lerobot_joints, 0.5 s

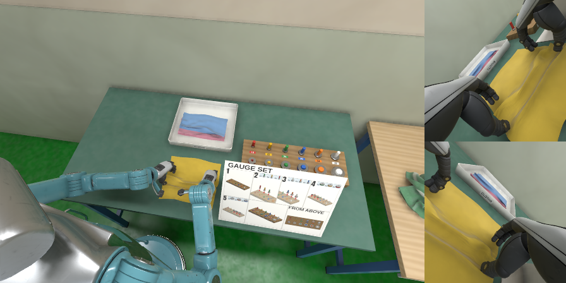R joints 10 28 -13 119 14 -79 21, 457 -267 870, 3 -5 -100, 100 3 3, 48, tips 15 15 124, 21 78 126, 4 78 125. L joints 41 0 -68 96 0 -90 62, 432 -75 869, 2 -2 -100, -99 13 -3, 48, tips 15 -15 124, 21 -78 125, 4 -78 125. Torso joints 340. Base. Camera 130 -413 1834, 48 19 -86, 34 -94 -2
{"right_j1.pos": 9.9, "right_j2.pos": 28.4, "right_j3.pos": -12.5, "right_j4.pos": 119.4, "right_j5.pos": 14.4, "right_j6.pos": -78.8, "right_j7.pos": 21.2, "right_grip.pos": 50, "right_thumb_x.pos": 14.8, "right_thumb_y.pos": 15.2, "right_thumb_z.pos": 124.3, "right_index_x.pos": 21.0, "right_index_y.pos": 78.1, "right_index_z.pos": 125.6, "right_middle_x.pos": 4.1, "right_middle_y.pos": 78.1, "right_middle_z.pos": 125.2, "left_j1.pos": 41.2, "left_j2.pos": 0.4, "left_j3.pos": -67.7, "left_j4.pos": 96.4, "left_j5.pos": -0.3, "left_j6.pos": -89.9, "left_j7.pos": 62.2, "left_grip.pos": 50, "left_thumb_x.pos": 15.4, "left_thumb_y.pos": -15.3, "left_thumb_z.pos": 124.1, "left_index_x.pos": 21.2, "left_index_y.pos": -78.0, "left_index_z.pos": 125.2, "left_middle_x.pos": 4.4, "left_middle_y.pos": -77.9, "left_middle_z.pos": 125.4, "t1.pos": 339.5, "forward.pos": 0.0, "left.pos": 0.0, "turn_left.pos": 0.0}

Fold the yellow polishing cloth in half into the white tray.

{"right_j1.pos": 10.0, "right_j2.pos": 28.3, "right_j3.pos": -12.6, "right_j4.pos": 119.0, "right_j5.pos": 14.4, "right_j6.pos": -78.6, "right_j7.pos": 21.2, "right_grip.pos": 29, "right_thumb_x.pos": 15.9, "right_thumb_y.pos": 33.0, "right_thumb_z.pos": 121.3, "right_index_x.pos": 21.0, "right_index_y.pos": 66.3, "right_index_z.pos": 123.6, "right_middle_x.pos": 4.1, "right_middle_y.pos": 72.4, "right_middle_z.pos": 124.2, "left_j1.pos": 41.4, "left_j2.pos": 0.4, "left_j3.pos": -67.4, "left_j4.pos": 96.0, "left_j5.pos": -0.1, "left_j6.pos": -89.6, "left_j7.pos": 62.0, "left_grip.pos": 38, "left_thumb_x.pos": 15.4, "left_thumb_y.pos": -21.3, "left_thumb_z.pos": 124.1, "left_index_x.pos": 21.2, "left_index_y.pos": -73.0, "left_index_z.pos": 125.2, "left_middle_x.pos": 4.4, "left_middle_y.pos": -72.9, "left_middle_z.pos": 125.4, "t1.pos": 339.5, "forward.pos": -0.1, "left.pos": 0.0, "turn_left.pos": 0.0}
